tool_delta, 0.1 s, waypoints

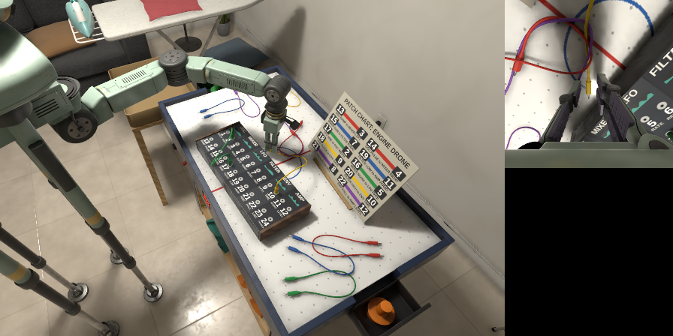R 81 854 797, 0 100 0, -44 0 -90, 27. Base. Camera 1660, 0 78 63, 100 0 0

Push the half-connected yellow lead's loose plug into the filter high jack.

R500499482500500500500 B500500500
